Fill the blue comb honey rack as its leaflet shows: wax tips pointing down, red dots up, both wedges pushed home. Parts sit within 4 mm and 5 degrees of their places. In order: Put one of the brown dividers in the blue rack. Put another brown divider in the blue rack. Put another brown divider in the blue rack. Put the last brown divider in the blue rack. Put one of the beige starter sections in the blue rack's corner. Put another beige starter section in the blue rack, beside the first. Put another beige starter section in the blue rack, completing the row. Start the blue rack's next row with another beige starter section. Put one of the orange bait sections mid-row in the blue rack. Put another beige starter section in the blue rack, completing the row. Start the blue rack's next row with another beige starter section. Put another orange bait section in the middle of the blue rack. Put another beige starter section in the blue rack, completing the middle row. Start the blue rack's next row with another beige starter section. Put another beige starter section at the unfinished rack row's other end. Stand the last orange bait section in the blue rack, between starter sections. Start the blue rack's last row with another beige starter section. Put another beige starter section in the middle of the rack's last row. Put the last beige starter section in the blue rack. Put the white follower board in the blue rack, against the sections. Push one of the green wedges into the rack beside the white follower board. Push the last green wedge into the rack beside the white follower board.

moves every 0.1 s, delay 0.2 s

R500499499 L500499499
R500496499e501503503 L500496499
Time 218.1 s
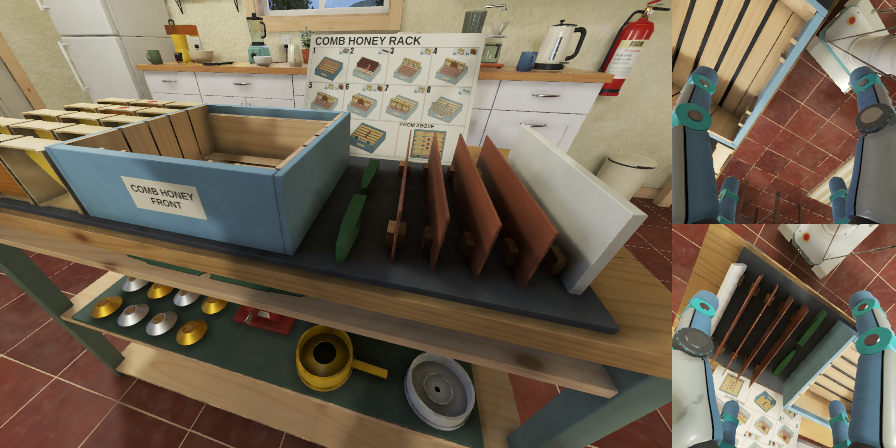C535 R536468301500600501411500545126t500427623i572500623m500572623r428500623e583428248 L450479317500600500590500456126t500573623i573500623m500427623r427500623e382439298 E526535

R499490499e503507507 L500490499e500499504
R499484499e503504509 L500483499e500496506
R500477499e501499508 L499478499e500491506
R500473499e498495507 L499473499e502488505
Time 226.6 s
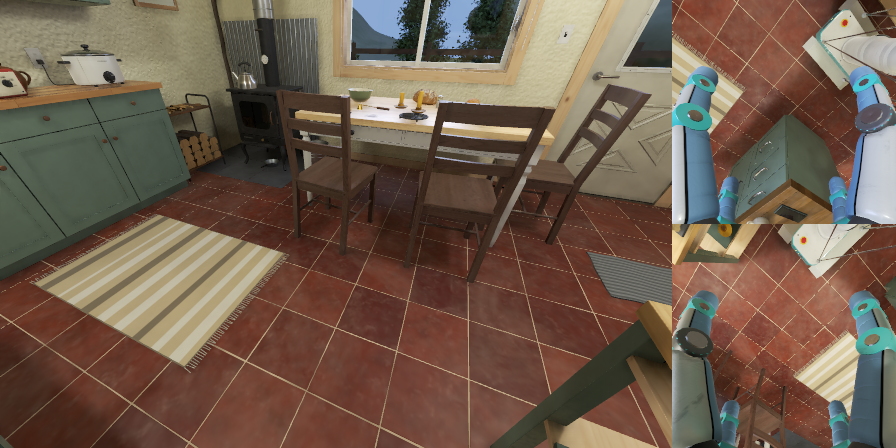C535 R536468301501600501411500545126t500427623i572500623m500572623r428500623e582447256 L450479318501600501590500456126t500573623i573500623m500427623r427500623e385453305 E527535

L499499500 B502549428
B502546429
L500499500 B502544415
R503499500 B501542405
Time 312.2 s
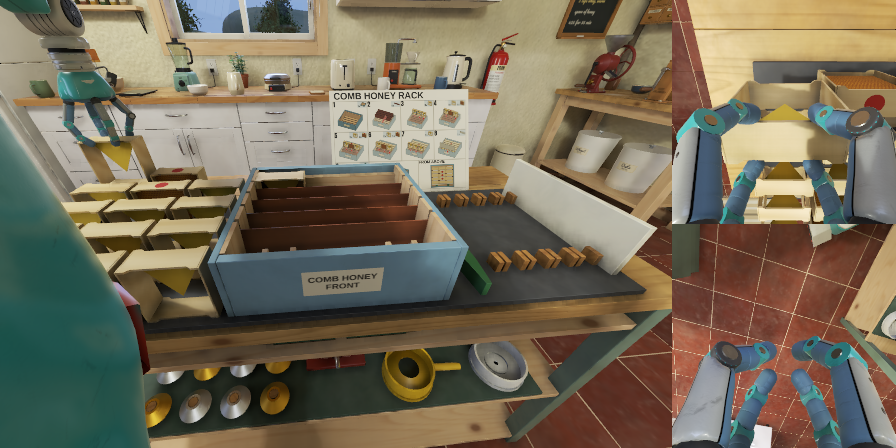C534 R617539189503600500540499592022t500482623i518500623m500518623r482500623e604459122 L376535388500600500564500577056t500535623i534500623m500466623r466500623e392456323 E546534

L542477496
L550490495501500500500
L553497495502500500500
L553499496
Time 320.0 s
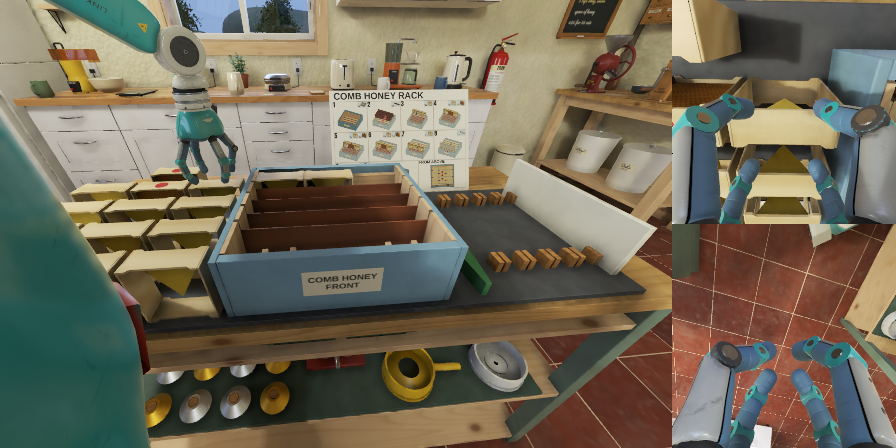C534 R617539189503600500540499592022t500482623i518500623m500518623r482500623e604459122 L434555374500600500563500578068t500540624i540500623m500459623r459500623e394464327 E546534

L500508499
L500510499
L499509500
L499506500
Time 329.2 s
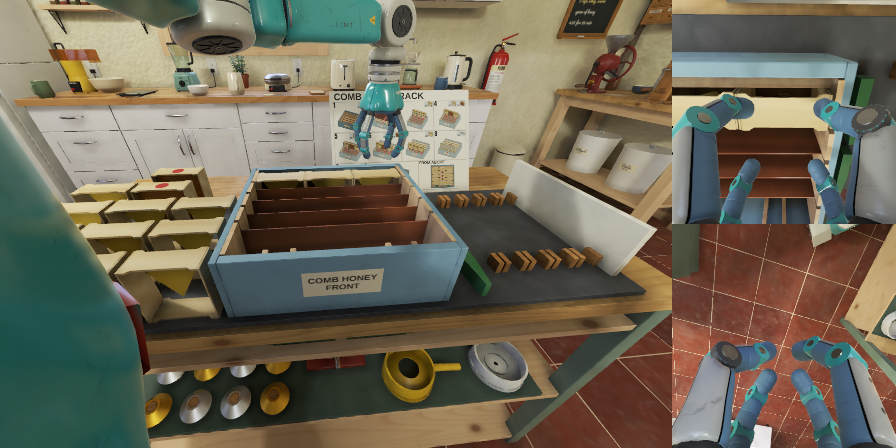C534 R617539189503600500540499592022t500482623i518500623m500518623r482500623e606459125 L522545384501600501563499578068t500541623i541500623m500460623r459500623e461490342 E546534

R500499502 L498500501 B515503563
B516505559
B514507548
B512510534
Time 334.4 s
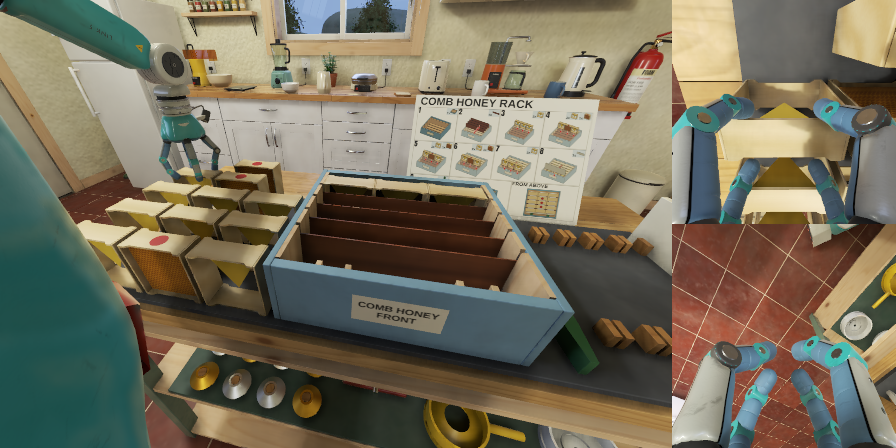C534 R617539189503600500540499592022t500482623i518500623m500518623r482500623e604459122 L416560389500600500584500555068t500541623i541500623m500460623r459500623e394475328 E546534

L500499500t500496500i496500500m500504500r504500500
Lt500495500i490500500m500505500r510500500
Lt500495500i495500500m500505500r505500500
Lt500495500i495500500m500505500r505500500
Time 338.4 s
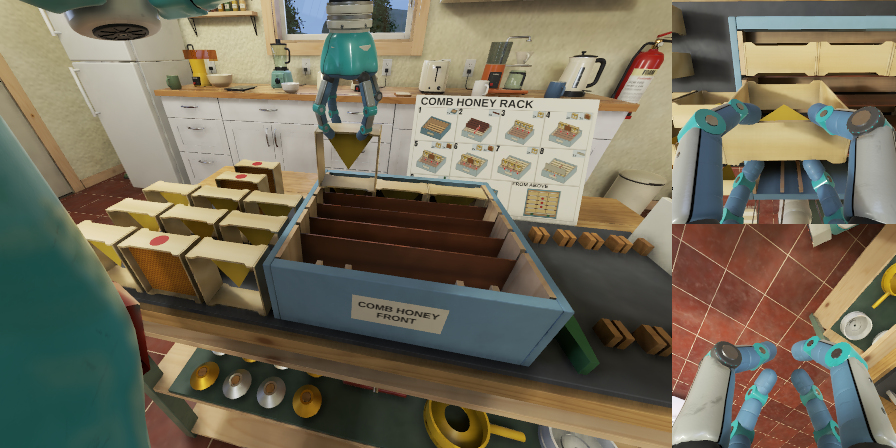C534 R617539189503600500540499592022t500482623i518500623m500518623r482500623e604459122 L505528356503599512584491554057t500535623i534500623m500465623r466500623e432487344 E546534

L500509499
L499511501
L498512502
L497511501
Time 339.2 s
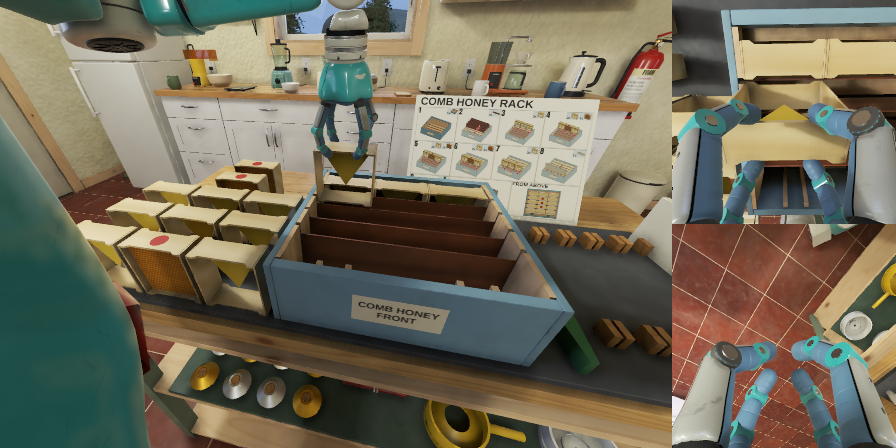C534 R617539189503600500540499592022t500482623i518500623m500518623r482500623e604459122 L503536356502599512584492553057t500535623i534500623m500465623r466500623e431490343 E546534

L501504506493500502500
L501508507493500501500
L501514505495500501500
L500524502
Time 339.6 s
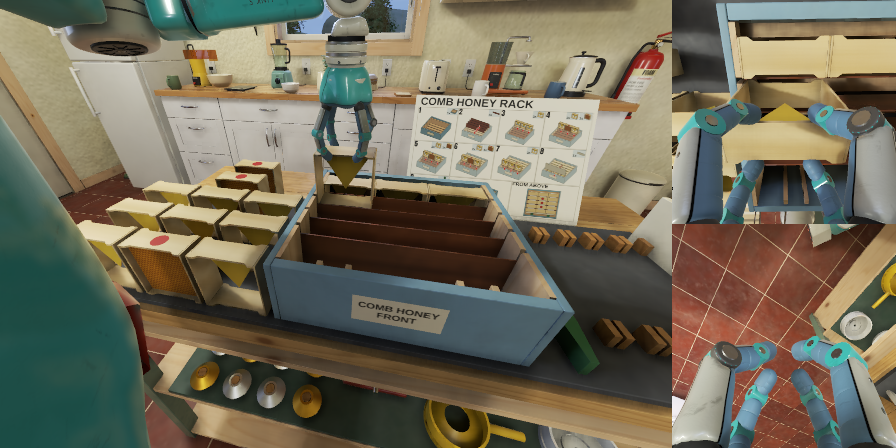C534 R617539189503600500540499592022t500482623i518500623m500518623r482500623e604459122 L504538358501600503584498554057t500535623i534500623m500465623r466500623e433492343 E546534

L500532501
L499533500
L499529499
L499519499
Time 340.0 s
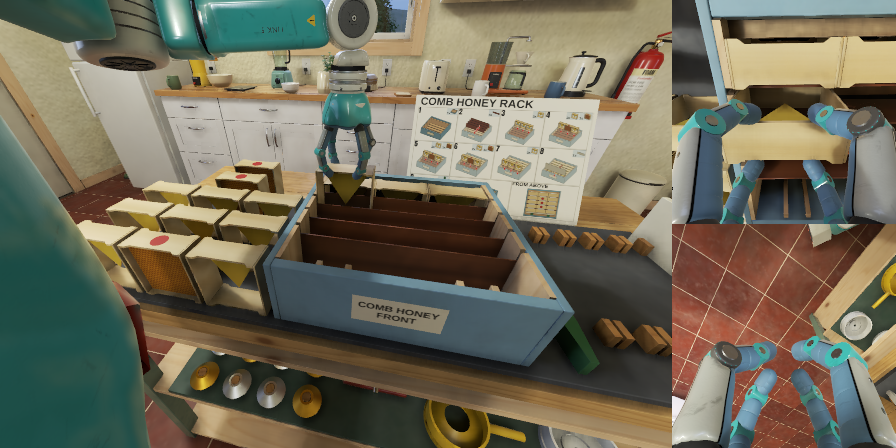C534 R617539189503600500540499592022t500482623i518500623m500518623r482500623e604459122 L504551359500600500584500554057t500535623i534500623m500465623r466500623e434497341 E546534

L499509499i497501499m500501500r502501500
L499502499t500499500i499500500r501500500
Lt500501500i501500500m500499500r499500500
Lt500502500i502500500m500498500r498500500
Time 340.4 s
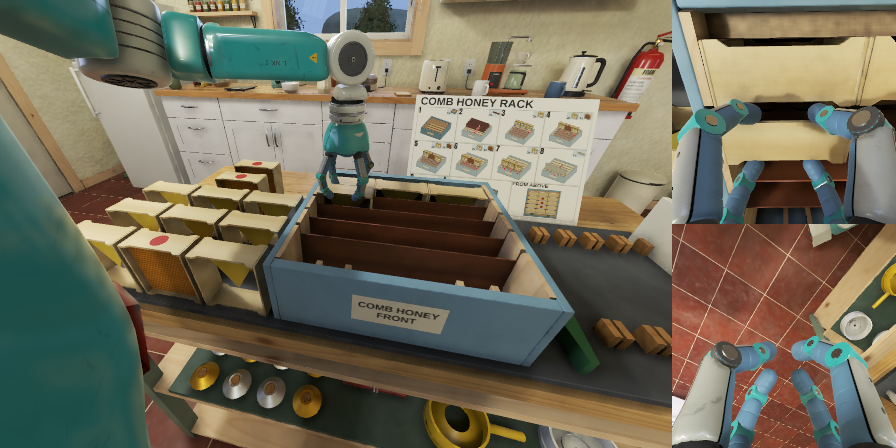C534 R617539189503600500540499592022t500482623i518500623m500518623r482500623e604459122 L504558359500600500584500554057t500535623i534500623m500465623r466500623e434500341 E546534

L499499499
hold
hold
hold
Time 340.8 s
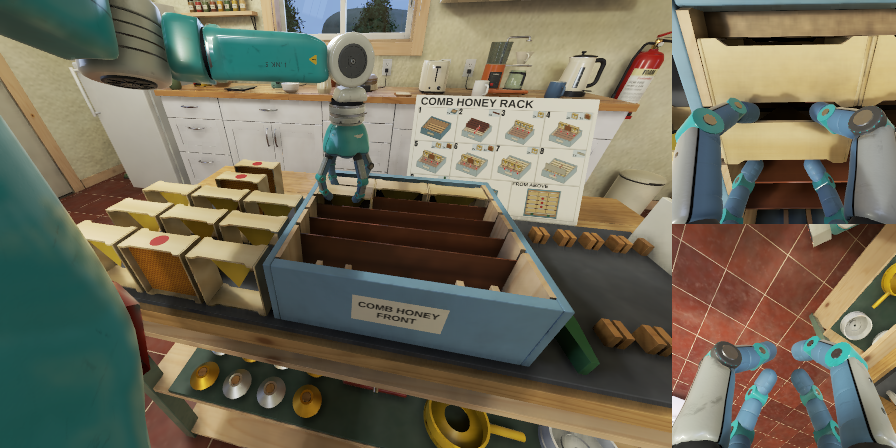C534 R617539189503600500540499592022t500482623i518500623m500518623r482500623e604459122 L504558359500600500584500554060t500537623i536500623m500464623r464500623e434500340 E546534

L500496499t500509500i510500500m500492500r491500500
L500494499t500512500i513500500m500491500r490500500
L500493500
L499493500t500504500i506500500m500495500r495500500
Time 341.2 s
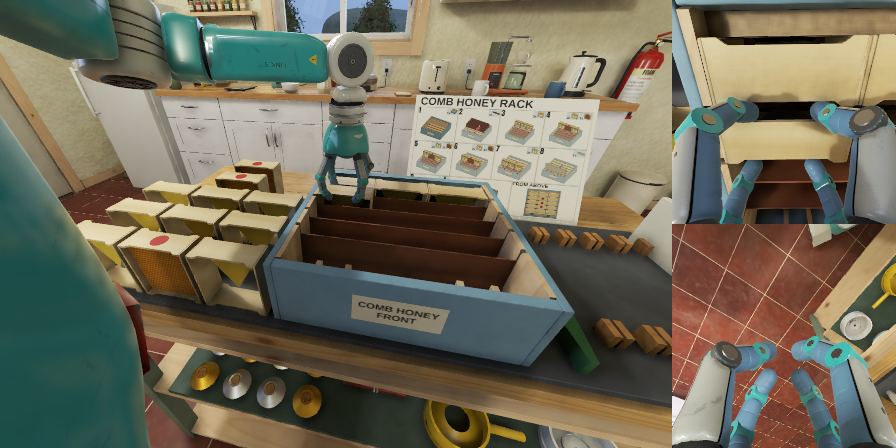C534 R617539189503600500540499592022t500482623i518500623m500518623r482500623e604459122 L504558359500600500584500554067t500541623i540500623m500461623r461500623e434500341 E546534

L499491501t500503500
L498489501t500496500i496500500m500504500r504500500
L492482506t500495500
L482477514t500495500i495500500
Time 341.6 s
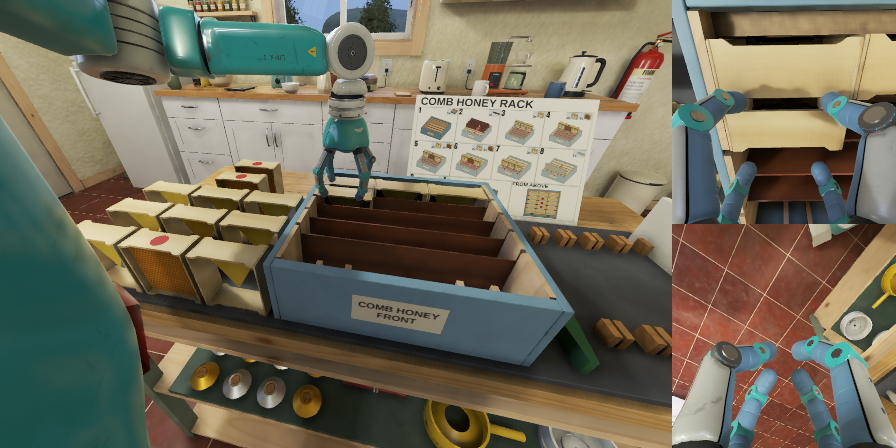C534 R617539189503600500540499592022t500482623i518500623m500518623r482500623e604459122 L504555359500600500584500554080t500548623i548500623m500454623r454500623e434498341 E546534

L470483523t500499500i498500500m500502500r502500500
L462494529t500494500i491500499m500509499r509500499
L459499532t500498500i498500500m500501500r501500500
L459499532t500494499i493500499m500507499r507500499
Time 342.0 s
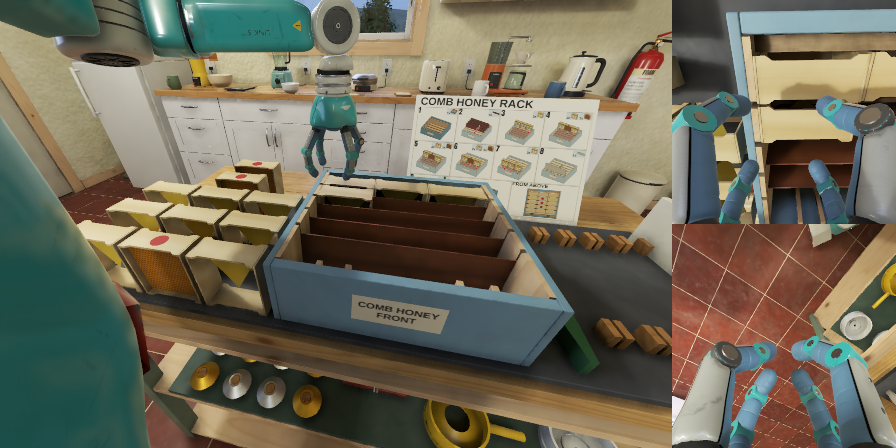C534 R617539189503600500540499592022t500482623i518500623m500518623r482500623e604459122 L494548367500600500584500554071t500543623i543500623m500459623r459500623e425492341 E546534

L458499532t500501500i502500500m500496500r496500500
L458499532500499500500r497500500
L459499532m500496501
L459499532
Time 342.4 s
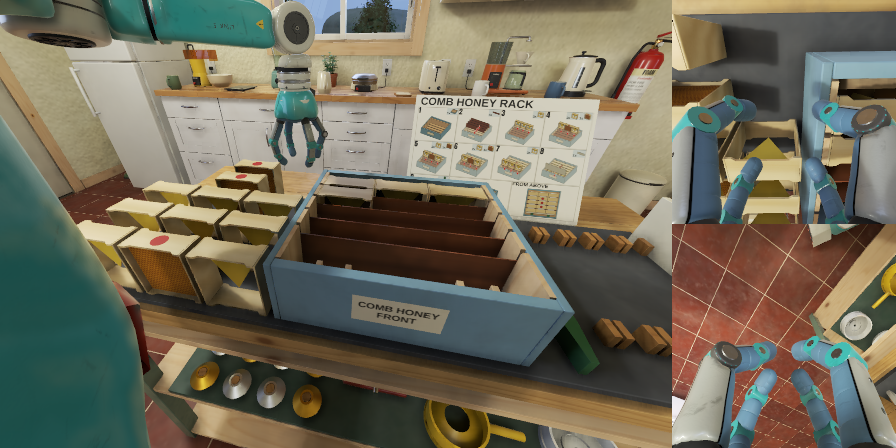C534 R617539189503600500540499592022t500482623i518500623m500518623r482500623e604459122 L476548381500600500584500554064t500539623i539500623m500462623r462500623e416487339 E546534

L459500532
L460500531
L467505525
L475512519
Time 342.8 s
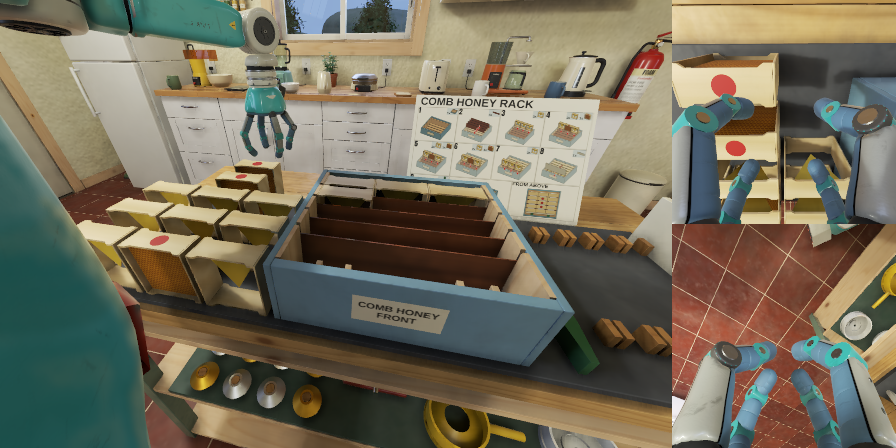C534 R617539189503600500540499592022t500482623i518500623m500518623r482500623e604459122 L458548396500600500584500554069t500541623i541500623m500459623r460500623e414486339 E546534

L486516511
L494515504
L498509500
hold
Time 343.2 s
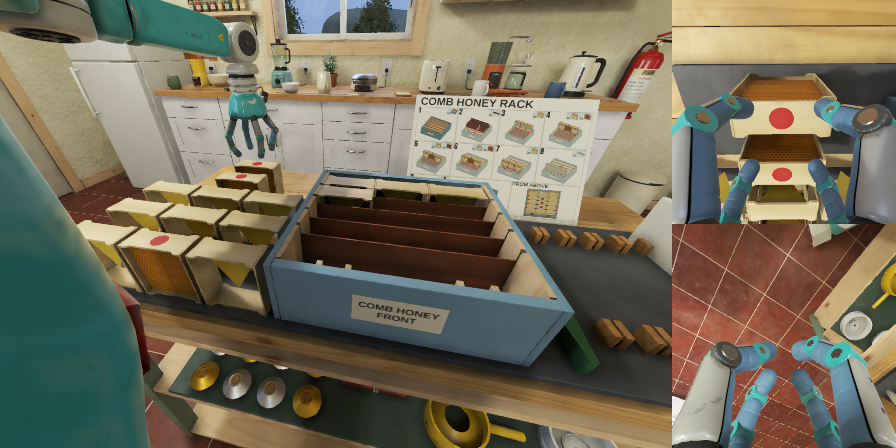C534 R617539189503600500540499592022t500482623i518500623m500518623r482500623e604459122 L449553403501600500584500554069t500541623i541500623m500459623r460500623e416489339 E546534

L500499500
hold
hold
L500501499
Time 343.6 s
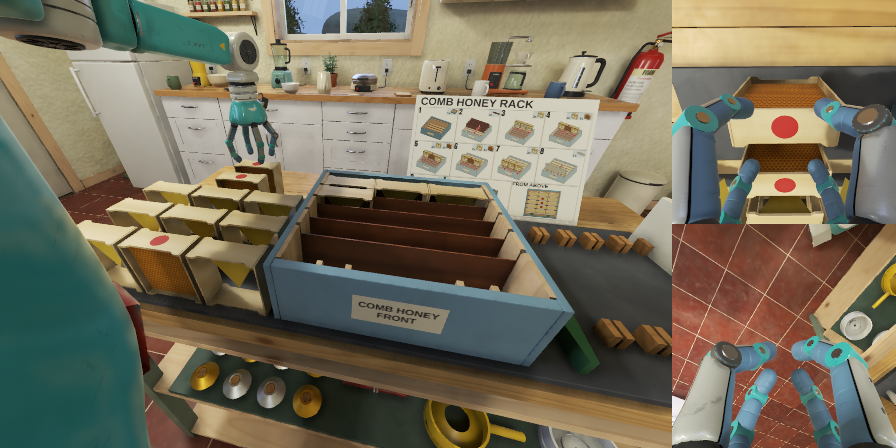C534 R617539189503600500540499592022t500482623i518500623m500518623r482500623e604459123 L448555403500600500584500554069t500541623i541500623m500459623r460500623e417489339 E546534

L500504499500499500500
L499508499
L499511500
L500509500
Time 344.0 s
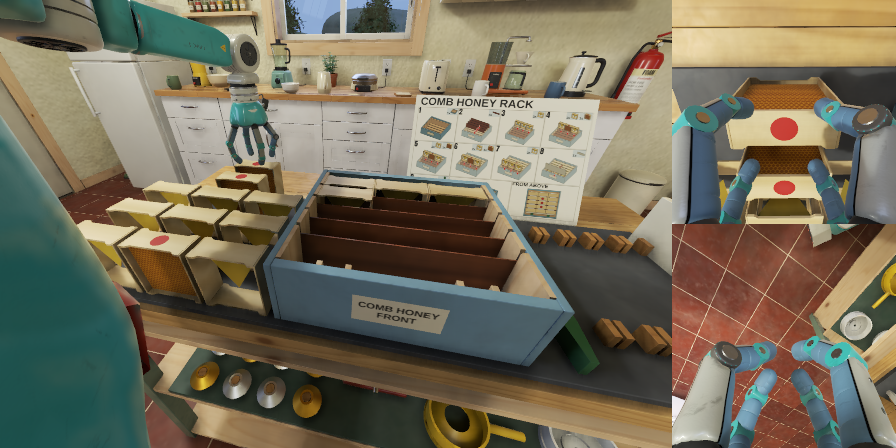C534 R617539189503600500540499592022t500482623i518500623m500518623r482500623e604459123 L449557403500600500583500555069t500541623i541500623m500459623r460500623e417491339 E546534

L500505499
hold
hold
L500499500
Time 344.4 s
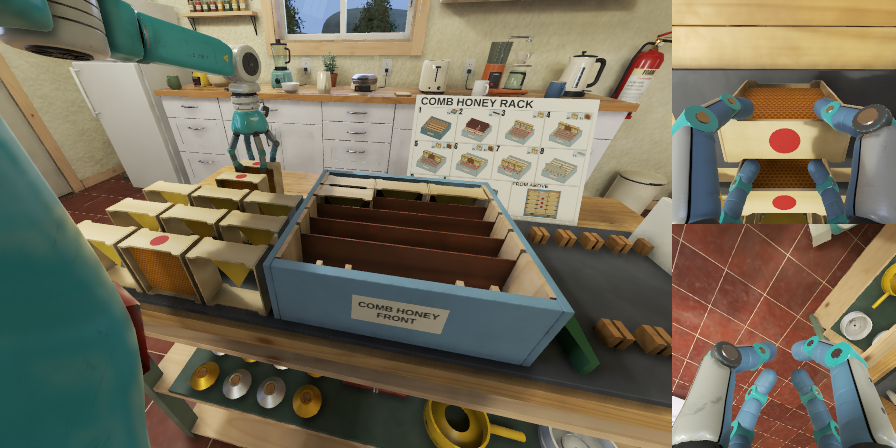C534 R617539189503600500540499592022t500482623i518500623m500518623r482500623e604459122 L448561403500600500583500555069t500541623i541500623m500459623r460500623e418492339 E546534

Lt500492500i492500500m500509500r508500500
Lt500498500i497500500m500504499r503500500
Lt500496500i494500500m500506499r506500500
Lt500495500i495500500m500505500r505500500
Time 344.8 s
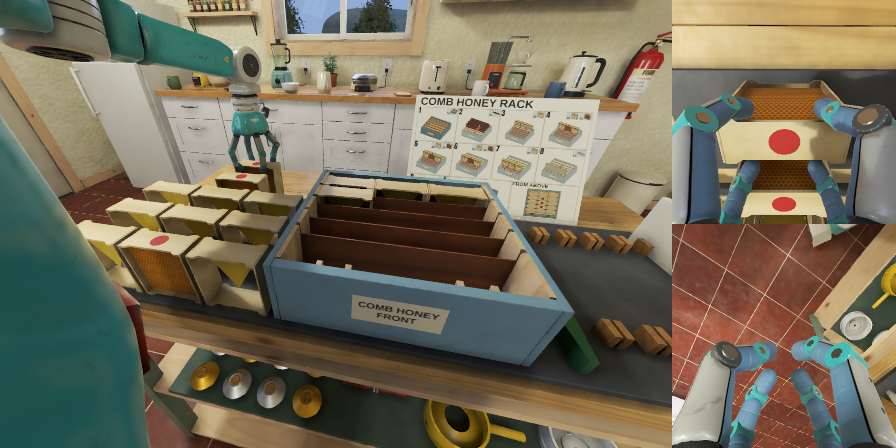C534 R617539189503600500540499592022t500482623i518500623m500518623r482500623e604459122 L449561403500600500583500555062t500538623i538500623m500462624r462500623e418492339 E546534

Lt500495500
Lt500495500i501500500m500499500r505500500
Lt500497499i496500499m500505499r505500499
Li494500499
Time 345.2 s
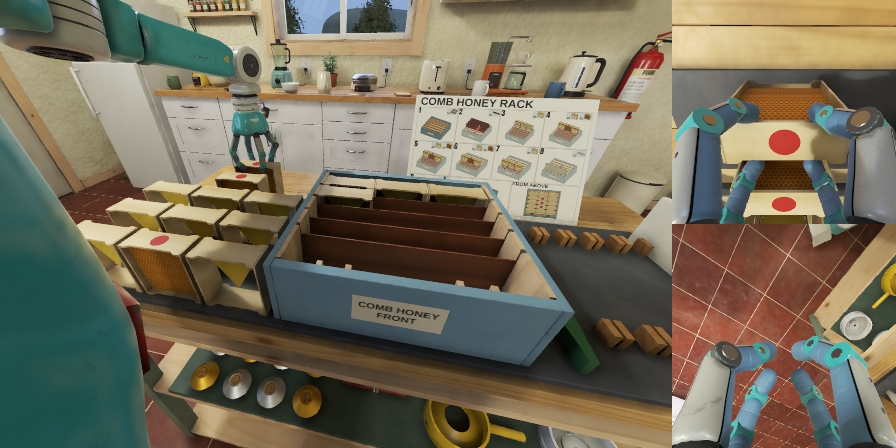C534 R617539189503600500540499592022t500482623i518500623m500518623r482500623e604459122 L449561403500600500583500555056t500535624i535500623m500466624r466500623e418492339 E546534

L499494500m500506499
L499486500i495500499
L500472500
L500458500
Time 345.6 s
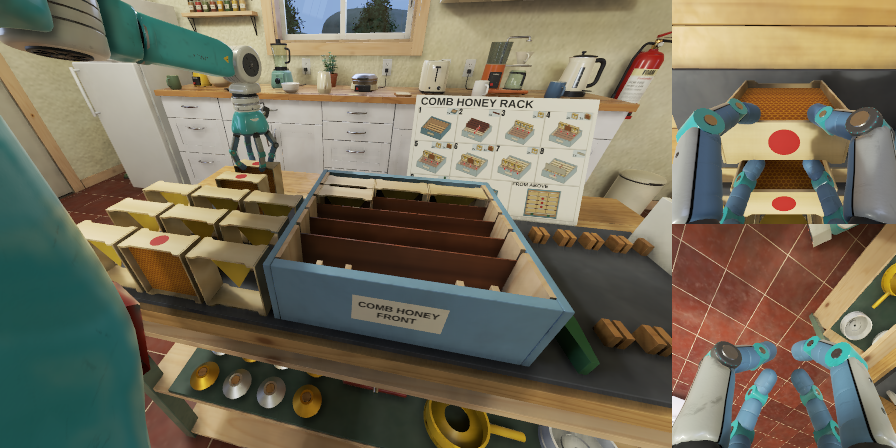C534 R617539189503600500540499592022t500482623i518500623m500518623r482500623e604459122 L448559403500600500583500555055t500535623i534500623m500466623r466500623e417491339 E546534

L500449500
L499446499
L505449496500500500500
L515455490
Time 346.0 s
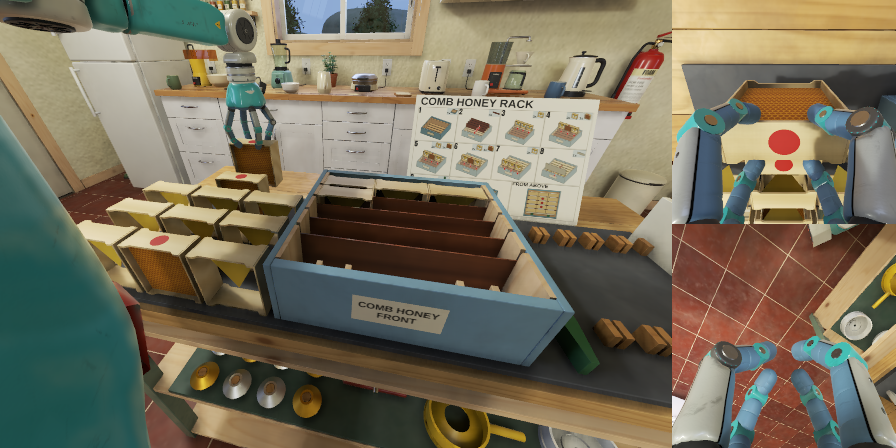C534 R617539189503600500540499592022t500482623i518500623m500518623r482500623e604459122 L449541403500600500583500555055t500535623i534500623m500466623r466500623e414481339 E546534

L527469482501500500500
L537486476502500500500
L543497472e505508501
L545499470501500499500e510509504
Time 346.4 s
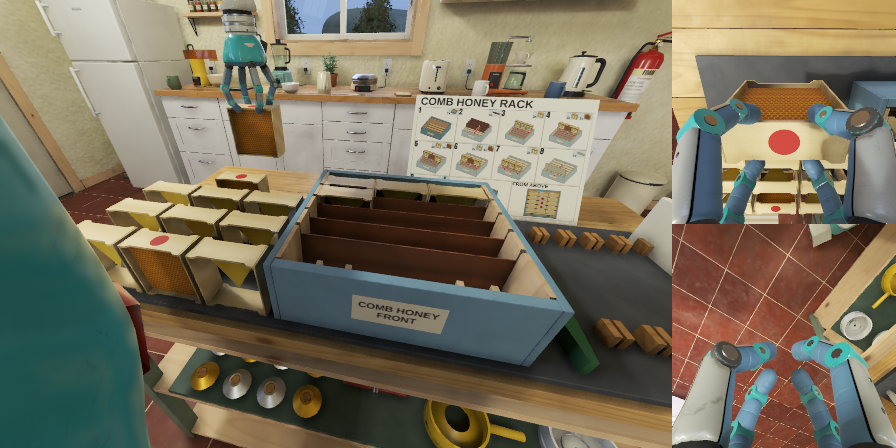C534 R617539189503600500540499592022t500482623i518500623m500518623r482500623e604459123 L457525397500600502583499555055t500535623i534500623m500466623r466500623e413475339 E546534

L545499470502500499500e513507505
L545499471
L544499471501500499500
L544498471502500499500
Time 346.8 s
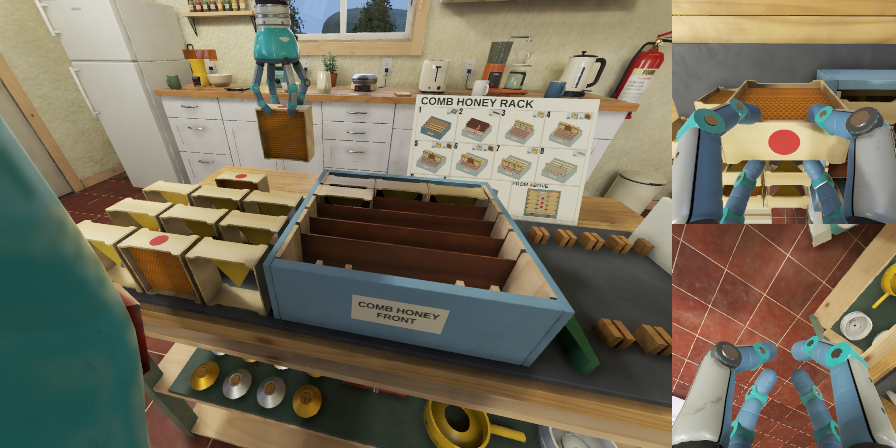C534 R617539189503600500540499592022t500482623i518500623m500518623r482500623e604459122 L477525384500600504583497555055t500535623i534500623m500466623r466500623e419479341 E546534

L544499470
L545499470502500499500
L545498470
L545498470502500499500
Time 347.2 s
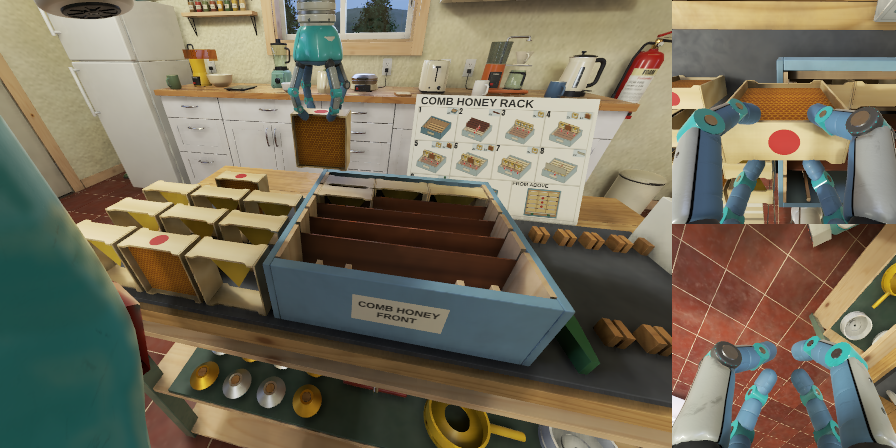C534 R617539189503600500540499592022t500482623i518500623m500518623r482500623e604459122 L497525372501600507583495555055t500535623i534500623m500466623r466500623e431483344 E546534

L544499471502500500500
L544499471502500500500
L539499474
L532500478501500499500e529499497
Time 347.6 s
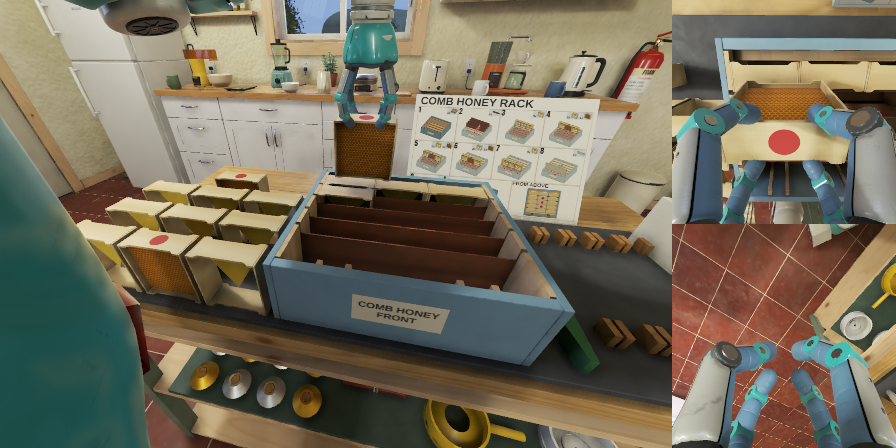C534 R617539189503600500540499592022t500482623i518500623m500518623r482500623e604459122 L518525359502600510583493555055t500535623i534500623m500466623r466500623e449486344 E546534

L522504485501501499500e519496498
L511509492
L504509496
hold
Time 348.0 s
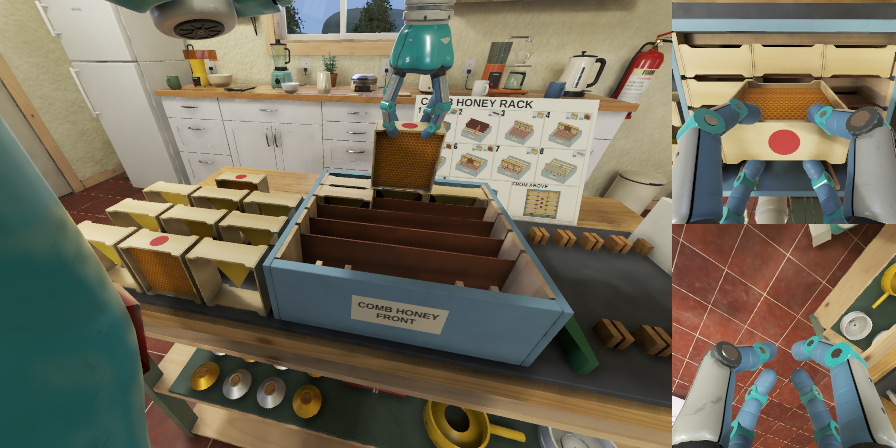C534 R617539189503600500540499592022t500482623i518500623m500518623r482500623e604459123 L530527351502599511584492554055t500535623i534500623m500466623r466500623e458486343 E546534

L499500500
hold
hold
L499498499
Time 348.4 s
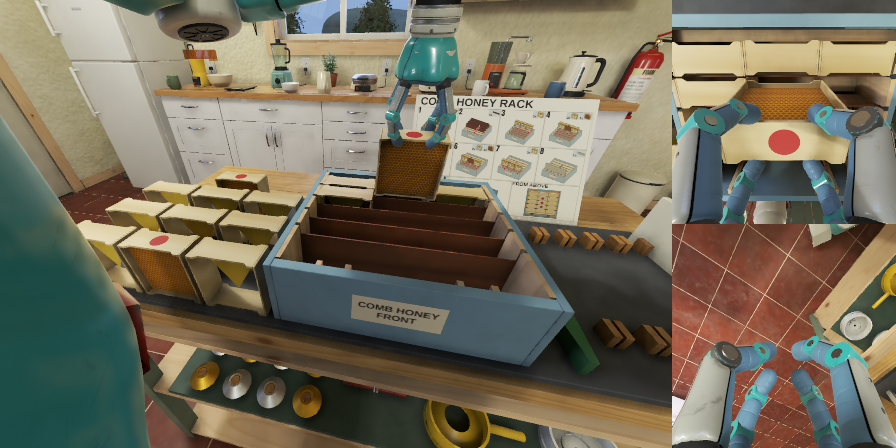C534 R617539189503600500540499592022t500482623i518500623m500518623r482500623e604459122 L531529350502599511584492554055t500535623i534500623m500466623r466500623e458487343 E546534

L500499499
L500503499
L499508499
L498511500
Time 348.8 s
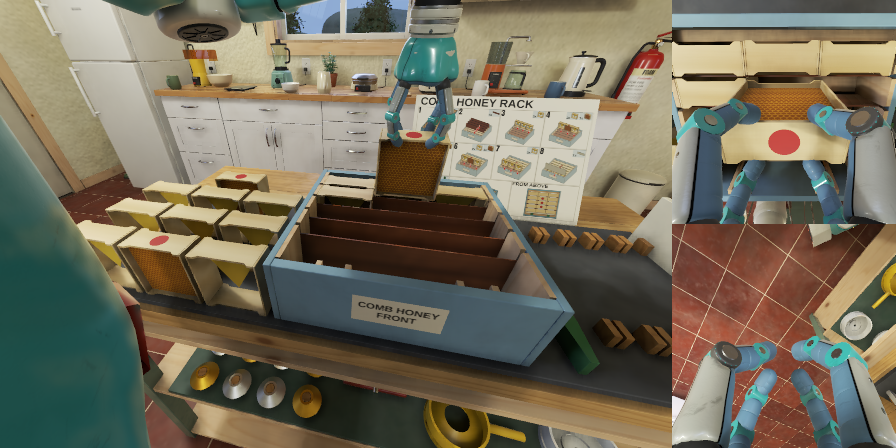C534 R617539189503600500540499592022t500482623i518500623m500518623r482500623e604459122 L531529350503599511584492554055t500535623i534500623m500466623r466500623e458487343 E546534

L498512501
L498510501
L498508501
L498505499499500500500
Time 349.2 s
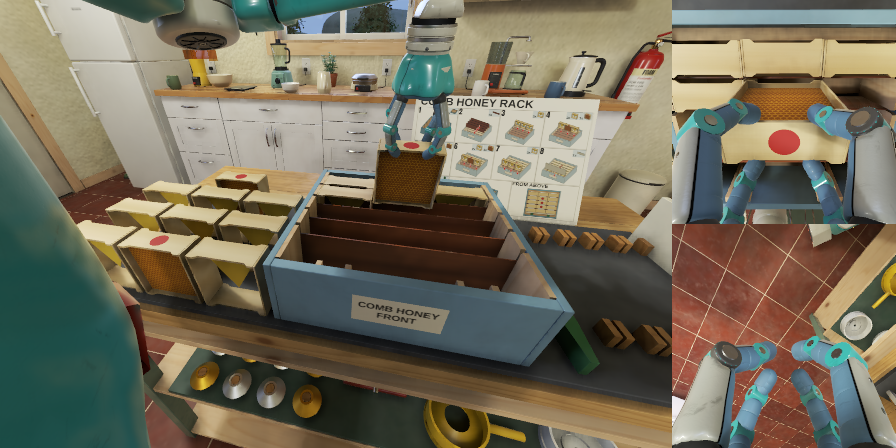C534 R617539189503600500540499592022t500482623i518500623m500518623r482500623e604459122 L530535351502599511584492554055t500535623i534500623m500466623r466500623e457490343 E546534

L498502498497500501500
L500501502495500501500
L501503507493500501500
L501508507493500501500
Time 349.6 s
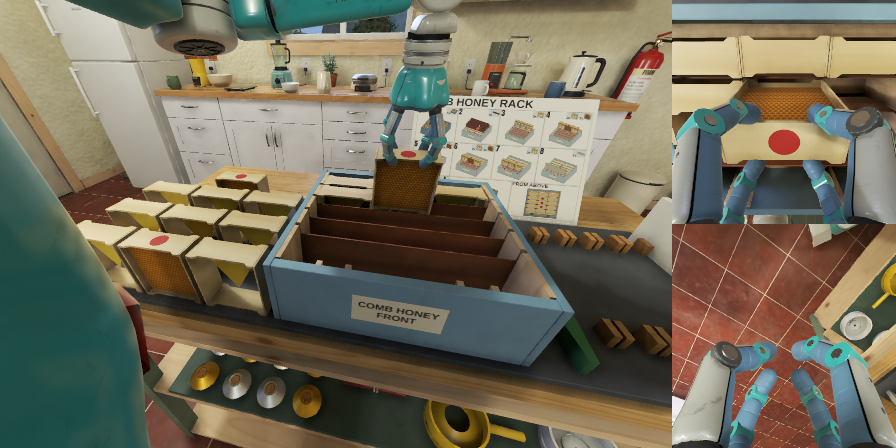C534 R617539189503600500540499592022t500482623i518500623m500518623r482500623e604459122 L530537351502600508584494555055t500535623i534500623m500466623r466500623e457491343 E546534

L501513505495500501500
L500523502
L500532500
L499534500
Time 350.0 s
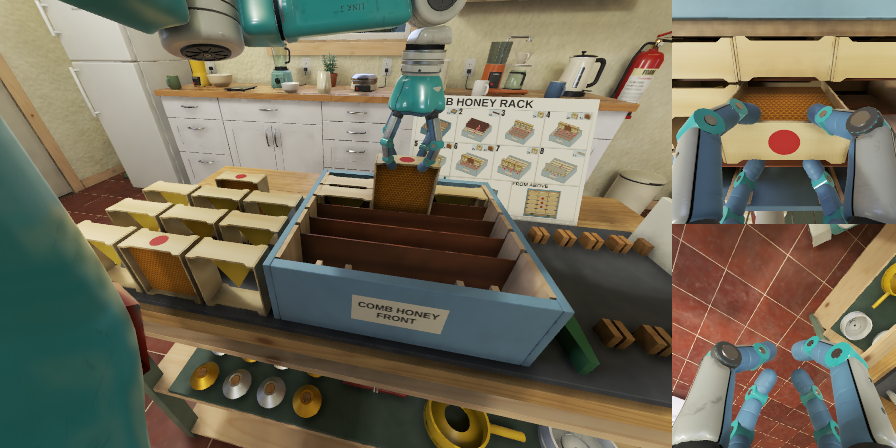C534 R617539189503600500540499592022t500482623i518500623m500518623r482500623e604459122 L531543353500600499584500555055t500535623i534500623m500466623r466500623e459494341 E546534

L499529499
L499519499
L499509499t500498500i497499500m500504499r503499499
Lt500499500i499500500m500501500r501500500
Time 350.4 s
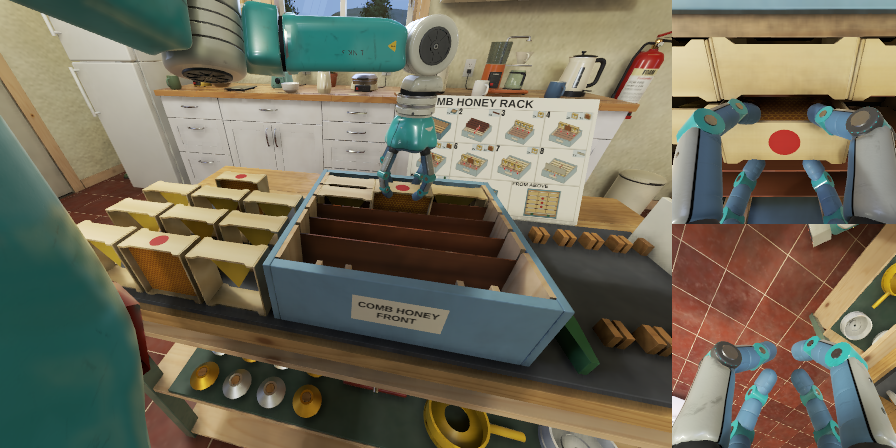C534 R617539189503600500540499592022t500482623i518500623m500518623r482500623e604459122 L531557353500600499584500555055t500535623i534500623m500467623r466500623e460499340 E546534

Lt500501500i501500500m500499500r499500500
L499499499t500502500i502500500m500497500r497500500
hold
hold
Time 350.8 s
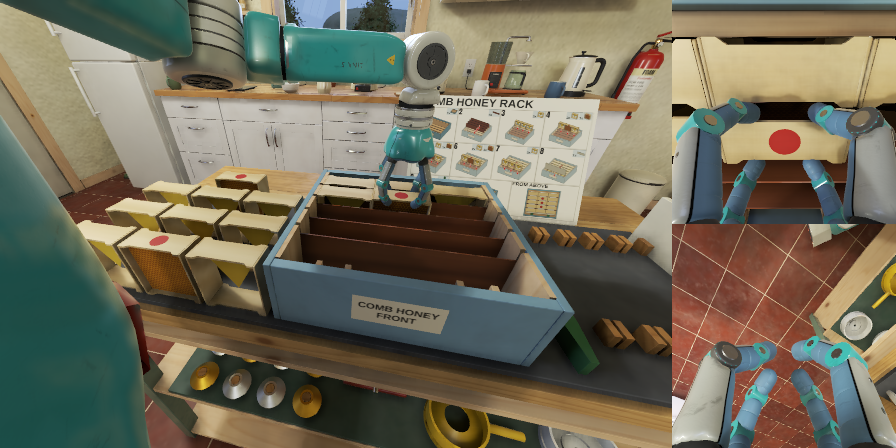C534 R617539189503600500540499592022t500482623i518500623m500518623r482500623e604459122 L531558353500600500584500555057t500536623i536500623m500466623r466500623e460500339 E546534

hold
hold
L500491499t500505500i505500500m500495500r495500500
L498482499t500506500i506500500
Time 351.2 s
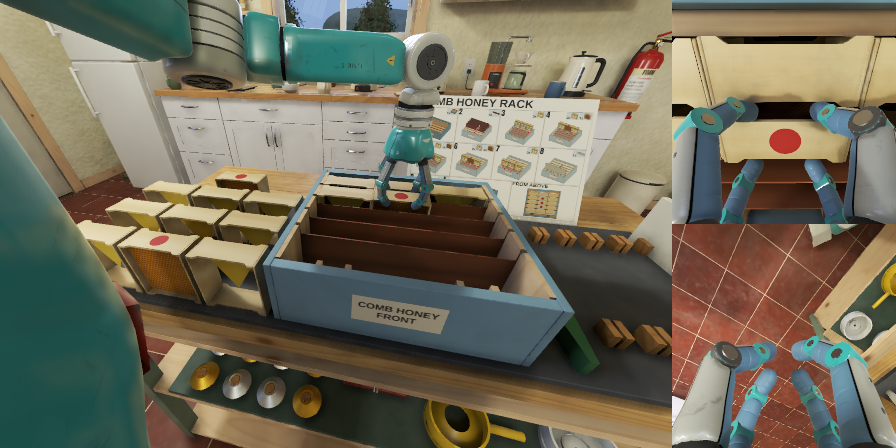C534 R617539189503600500540499592022t500482623i518500623m500518623r482500623e604459122 L530558353500600500584500555060t500537623i537500623m500464623r464500623e460500339 E546534

L487474501t500505500
L474473503t500501500i502500500
L461482504t500499500
L453493504i499500500
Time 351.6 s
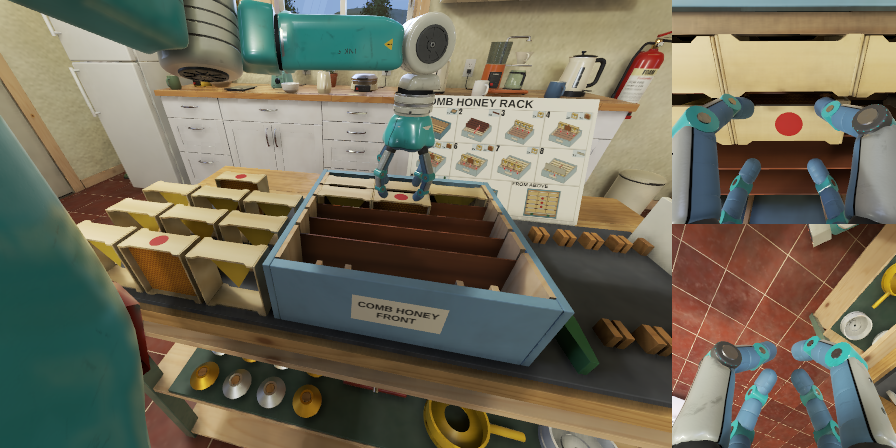C534 R616539189503600500540499592022t500482623i518500623m500518623r482500623e604459122 L527550354500600500584500555069t500543623i542500623m500460623r460500623e453495342 E546534

L450498505
L449499505
L450499505
L450499505
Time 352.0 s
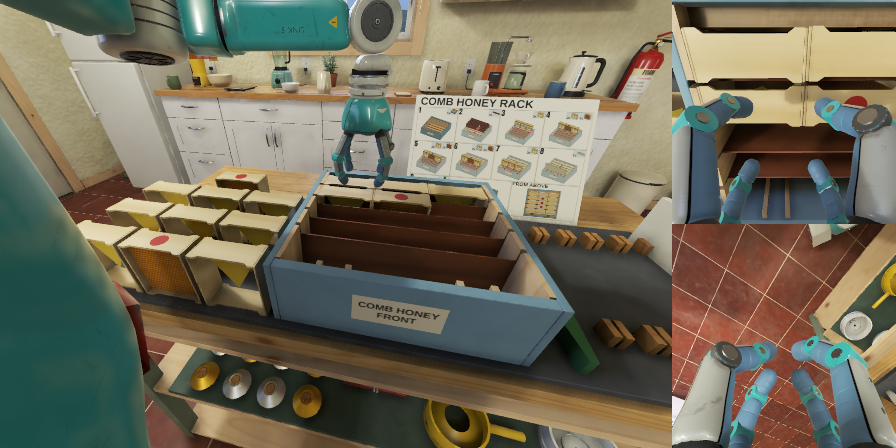C534 R617539189503600500540499592022t500482623i518500623m500518623r482500623e604459122 L506548356500600500584500555069t500542623i542500623m500459623r459500623e432492343 E546534

L450499505
L449499505
L449499505
L449499505
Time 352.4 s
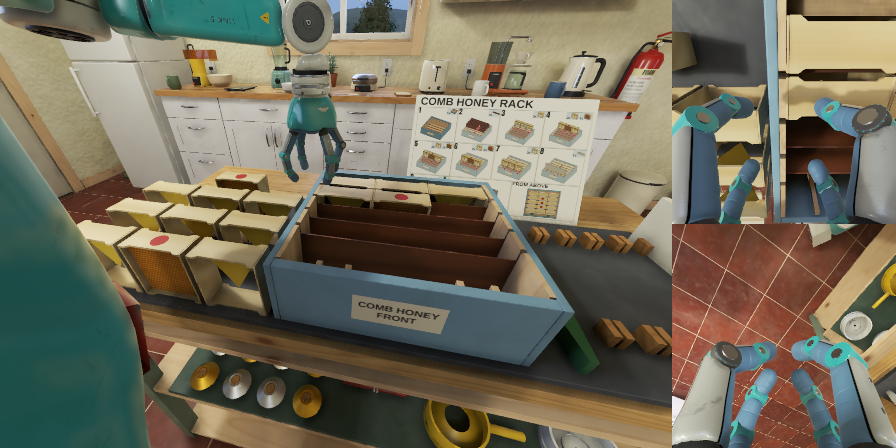C534 R617539189503600500540499592022t500482623i518500623m500518623r482500623e604459122 L484548358500600500584500555069t500541623i541500623m500459623r459500623e413483338 E546534

L450499505
L450499504
L450499504
L452500505
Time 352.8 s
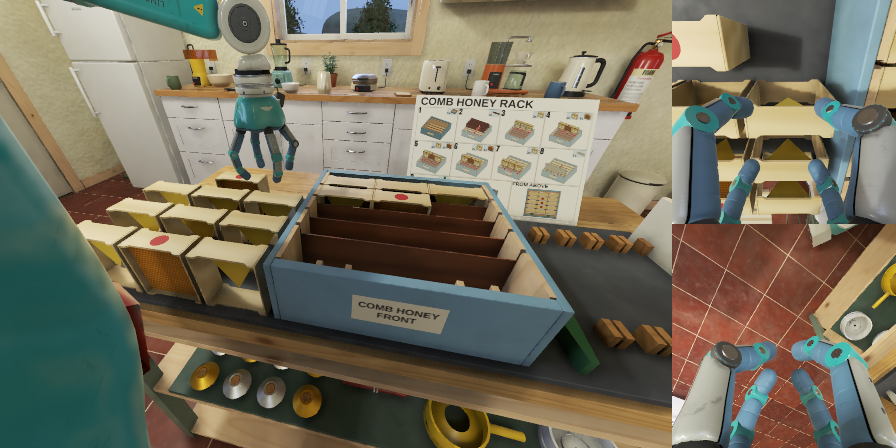C534 R617539189503600500540499592022t500482623i518500623m500518623r482500623e604459123 L462548361500600500584500555069t500541623i541500623m500459623r459500623e398470331 E546534

L461506504500499500500
L472513503
L484516501
L493515500
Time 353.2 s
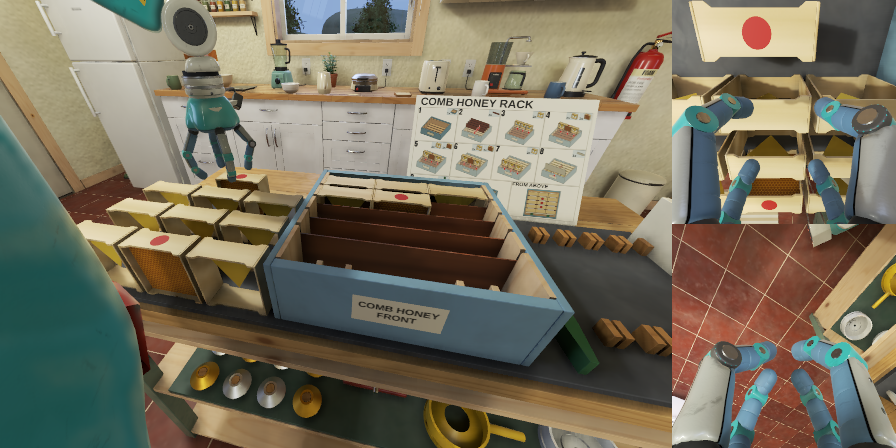C534 R617539189503600500540499592022t500482623i518500623m500518623r482500623e604459123 L443550363500600500584500555069t500541623i541500623m500459623r459500623e394459325 E546534

L498508500
hold
L500499500
hold
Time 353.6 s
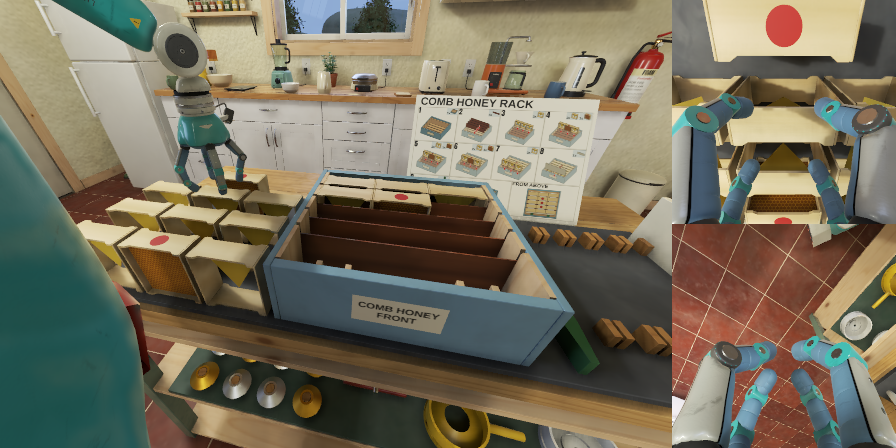C534 R617539189503600500540499592022t500482623i518500623m500518623r482500623e604459122 L440555363500600500584500555069t500541623i541500623m500459623r459500623e393461326 E546534

hold
L499501499
L499504499
L499509500
